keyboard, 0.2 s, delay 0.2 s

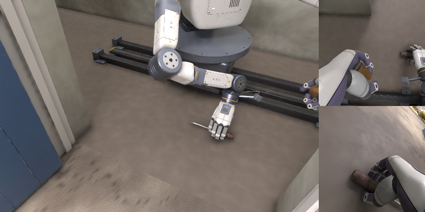R 277 731 640, 0 100 -1, -45 -1 -89, 39, tips 15 18 124, 21 72 125, 4 72 125, -13 72 122, -28 73 109. L 482 463 575, -29 66 69, -5 -73 68, 9, tips 15 -30 123, 22 -52 99, 3 -58 116, -12 -51 94, -20 -31 78. Base. Camera 746, 0 67 74, 100 -1 0

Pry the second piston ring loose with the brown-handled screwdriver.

R> x13 thumb 0 3 0 index 0 -2 0 middle 0 -3 0 ring 0 -3 0 little -1 -3 0 L> x9
